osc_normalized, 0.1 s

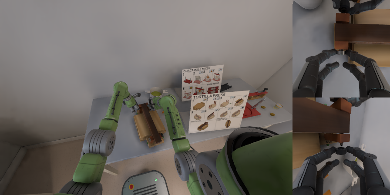R 600 -180 98, 62 18 -76, 76 12 64, 22, tips 18 -19 147, 18 19 147, -18 13 145, -18 -13 145. L 586 -37 93, 4 -31 -95, -99 -12 -1, 19, tips 18 17 147, 18 -19 147, -18 -12 144, -18 12 144. Base. Camera 111 -18 730, 66 -15 -74, -22 -98 0

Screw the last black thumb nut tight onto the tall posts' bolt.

[-0.002, 0.015, 0.000, 0.000, 0.000, 0.000, 0.89, 0.000, 0.000, 0.000, 0.000, 0.000, 0.000, 0.000, 0.000, 0.000, 0.000, 0.000, 0.000, 0.000, 0.000, 0.000, 0.000, 0.000, 0.000, 0.93, 0.000, -0.007, -0.007, 0.000, 0.014, -0.007, 0.000, 0.014, -0.004, 0.000, -0.014, -0.004, 0.000, 0.000, 0.000]
